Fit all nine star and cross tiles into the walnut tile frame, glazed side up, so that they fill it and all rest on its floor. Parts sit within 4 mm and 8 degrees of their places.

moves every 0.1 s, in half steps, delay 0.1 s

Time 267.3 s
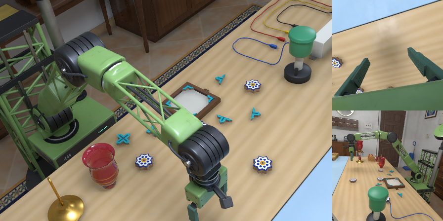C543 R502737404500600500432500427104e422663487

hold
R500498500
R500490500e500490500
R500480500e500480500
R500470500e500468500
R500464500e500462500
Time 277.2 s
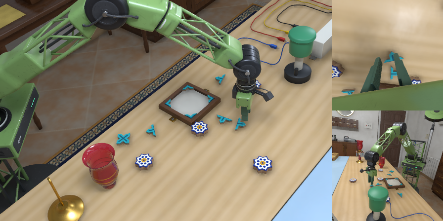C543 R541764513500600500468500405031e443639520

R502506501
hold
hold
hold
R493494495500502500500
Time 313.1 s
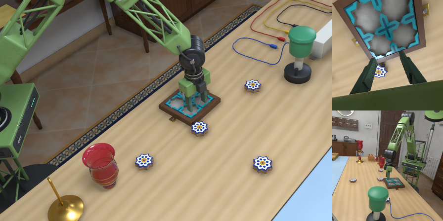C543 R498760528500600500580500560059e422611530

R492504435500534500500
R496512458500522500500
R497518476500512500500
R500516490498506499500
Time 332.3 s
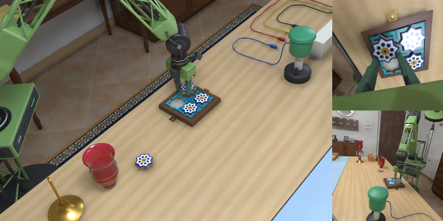C543 R486762553500600500573500431046e417606544

hold
R502504501500498500500
R502508501
R500516500
R500522500
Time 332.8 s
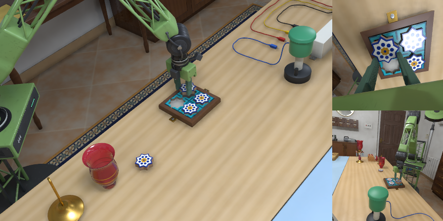C543 R487763553500600500573500432046e418607545

R500520500
R500514500
R498508499
R500508500
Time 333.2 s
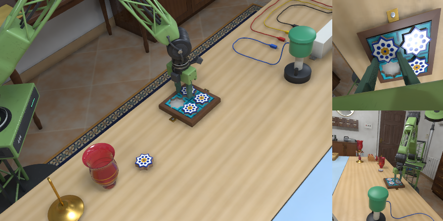C543 R487767553500600500573500432046e420610545

R500504500
R500502500
hold
hold
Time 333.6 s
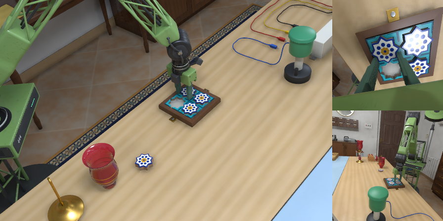C543 R487768553500600500573500432046e420610545

R500500500500500500510
R500500500500500500506
hold
hold
R500498500
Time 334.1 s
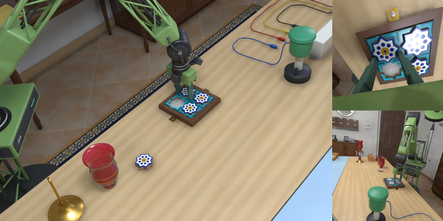C543 R487768553500600500573500432052e420610545

R500484500
R497468493500502500507
R488464472500514500500
R478472445500526500500
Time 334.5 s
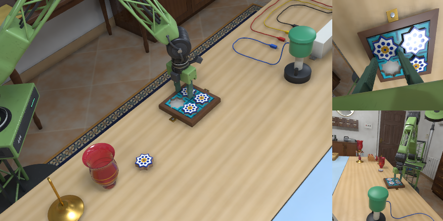C543 R486764552500600500573500432056e418608544

R468482421500536500500
R463486407500542500500
R461490403500544500500
R463494404500544500500
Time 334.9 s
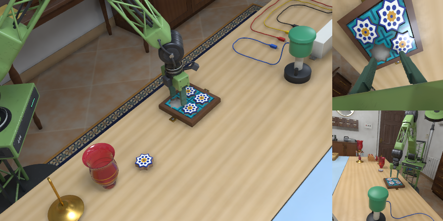C543 R480760537500600500554500416059e413602534

R463496404499544502500
R461496403499544502500
R461498403500544500500
R461500403500546500500
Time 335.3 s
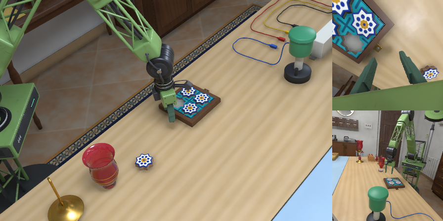C543 R472759516500600500523500403059e409598521

R460502405499546502500
R460504405499544502500
R461504403500544500500
R463506404500544500500
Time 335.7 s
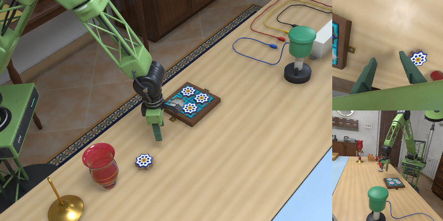C543 R463759495500600500489500401059e405597507

R466508417499538502500
R474510433497530500500
R481512454497520500500
R488514472500512500500
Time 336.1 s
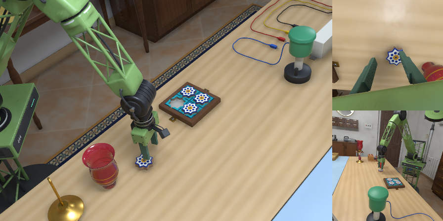C543 R456761477500600500461500408059e402597495

R495514489500506500500
R498512496
R500508500
R500506500
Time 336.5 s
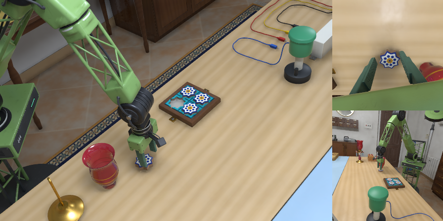C543 R454763474500600500456500410059e403598492

hold
hold
hold
R500512500
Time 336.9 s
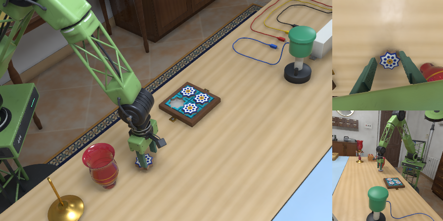C543 R454764474500600500456500410059e403599492

R500526500
R501532498500502500500
R500526500500502500478
R500516500
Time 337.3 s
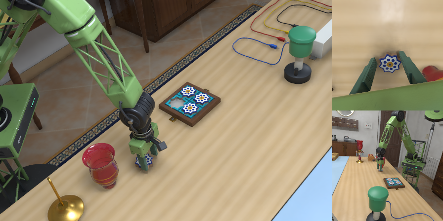C543 R455769474500600500455500411059e406602491

hold
hold
hold
hold
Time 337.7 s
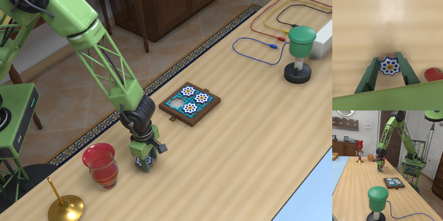C543 R455771474500600500455500411046e408603490

R500482500
R500464503
R507452517500502500500
R517454539500504500500
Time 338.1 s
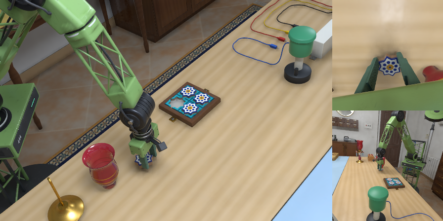C543 R455767474500600500455500411046e405601491

R527464566500508500500
R537476586500510500500
R543484595500512500500
R541488598500512500500
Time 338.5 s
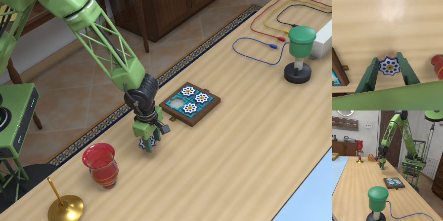C543 R460759487500600499450500413046e403596502

R541492598502512501500
R542494596502510501500
R542494596501510498500
R541496598501512498500
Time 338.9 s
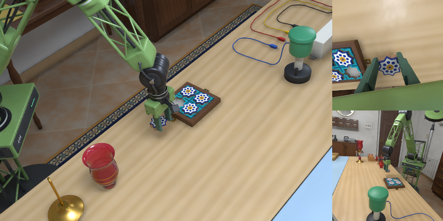C543 R469757507499600499443499418046e407597516

R541500598500512500500
R540502595500512500500
R537502586501510498500
R530504571503508500500
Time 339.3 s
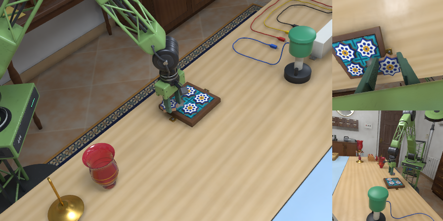C543 R478757529500600499436499424046e411600529

R521508550502506501500
R513512529500504500500
R505512513
R501512506
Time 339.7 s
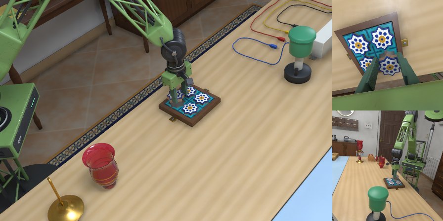C543 R483759540499600500432499427046e414603536

R500510500
R500508500
R500506500
R500504500
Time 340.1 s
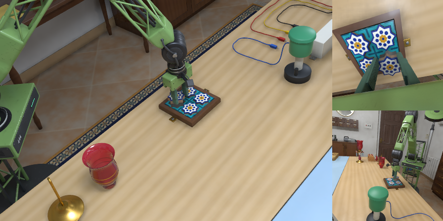C543 R483761541500600500432500427046e415604537

hold
hold
hold
R498504499500502500500
R498508499
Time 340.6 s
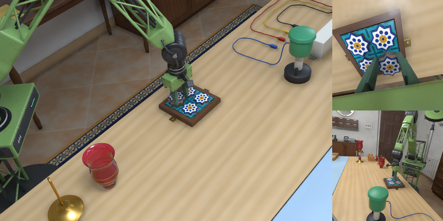C543 R483762541500600500432500427046e416605537

R500516500
R500522500
R500520500
R500514500
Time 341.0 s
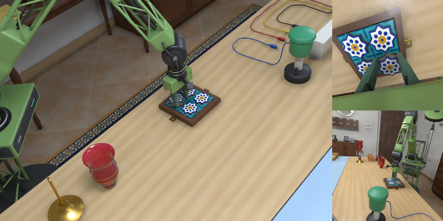C543 R483765541500600500431500427046e418606537

R500510500
R500508500
R500504500
hold
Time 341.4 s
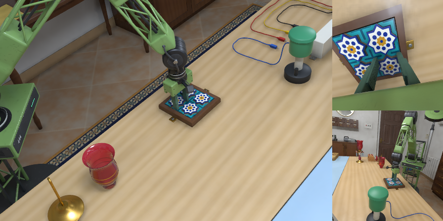C543 R483768540500600500431499427046e419608537

hold
R500500500500500500510
R502498501500500500506
R502482501
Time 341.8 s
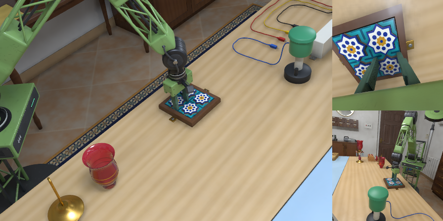C543 R483768541500600500431500427048e419608537

R500462500
R502440501
R506426502
R513410507
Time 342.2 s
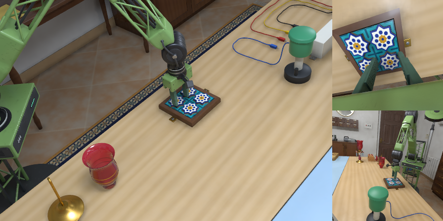C543 R483760541500600500431500427052e415604537

R519404508
R521416508
R520434507
R515456506
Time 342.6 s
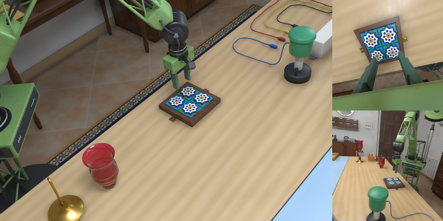C543 R487741542500600500431500427052e406596537

R509472504
hold
R502496501
hold
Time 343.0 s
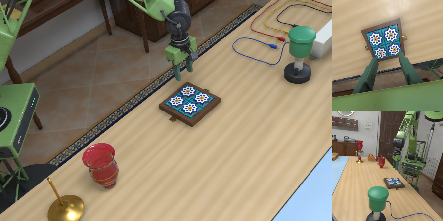C543 R489734543500600500431500427052e403594537

hold
hold
hold
hold
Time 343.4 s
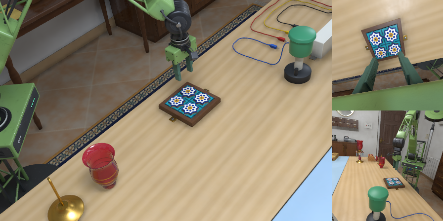C543 R489734543500600500431500427052e403594537

hold
hold
hold
hold
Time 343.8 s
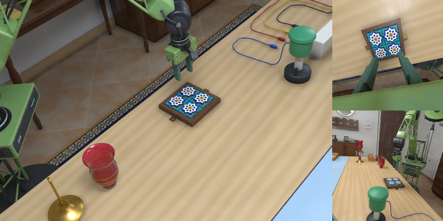C543 R489734543500600500431500427052e403594537

done
